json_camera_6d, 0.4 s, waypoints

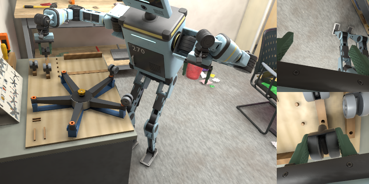R -598 -258 1632, -9 84 53, -93 13 -35, 48. L 287 -77 1280, -9 81 58, -84 -37 39, 110. Base. Camera 930, 9 -81 -58
{"right": {"position": [-0.598, -0.258, 1.632], "rotation": [0.366, 0.525, -0.769, -0.927, 0.126, -0.354], "gripper": 0.048}, "left": {"position": [0.287, -0.077, 1.280], "rotation": [-0.529, 0.454, -0.717, -0.844, -0.374, 0.385], "gripper": 0.110}, "base": [0.000, 0.000, 0.000]}

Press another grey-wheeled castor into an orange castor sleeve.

{"right": {"position": [-0.561, -0.250, 1.569], "rotation": [0.826, 0.371, -0.424, -0.556, 0.418, -0.718], "gripper": 0.039}, "left": {"position": [0.287, -0.077, 1.280], "rotation": [-0.529, 0.454, -0.717, -0.844, -0.374, 0.385], "gripper": 0.110}, "base": [0.000, 0.000, 0.000]}
